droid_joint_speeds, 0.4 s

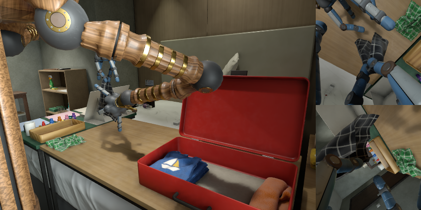R joints 36 72 -119 122 -6 -18 -37, 504 199 222, 20 92 -34, -96 12 -25, 39, tips 0 -29 179, 144 0 159, 0 29 179, -145 0 159. L joints 60 102 -86 122 102 -86 53, 568 256 388, 0 0 -100, -99 15 0, 0, tips 0 11 182, 116 0 177, -1 -7 182, -115 0 177. Torso joints 396. Base. Camera -184 -768 502, 75 63 -23, 64 -77 -4

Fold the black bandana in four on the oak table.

[-0.07, -0.06, 0.02, -0.08, -0.01, 0.01, 0.00, 0.86, 0.000, 0.006, 0.000, 0.000, 0.000, 0.000, 0.000, -0.007, 0.000, 0.001, 0.000, -0.001, 0.00, 0.00, 0.00, 0.00, 0.00, 0.00, 0.00, 1.00, 0.000, 0.000, 0.000, 0.000, 0.000, 0.000, 0.000, 0.000, 0.000, 0.000, 0.000, 0.000, 0.000, 0.000, 0.000, 0.000]
